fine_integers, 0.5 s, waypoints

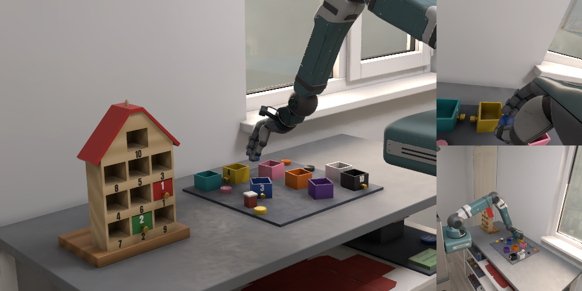R 716 36 94, 29 35 -89, 88 -45 11, 22, tips 16 27 124, 21 63 125, 4 67 125. Base. Camera -755 1270 638, 77 -58 -26, -61 -79 -3
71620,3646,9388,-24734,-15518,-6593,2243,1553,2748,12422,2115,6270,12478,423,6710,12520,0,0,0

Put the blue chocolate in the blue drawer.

62737,8853,8221,-23839,-16491,-6334,652,1548,3075,12346,2116,6154,12478,421,6362,12421,-3,0,1
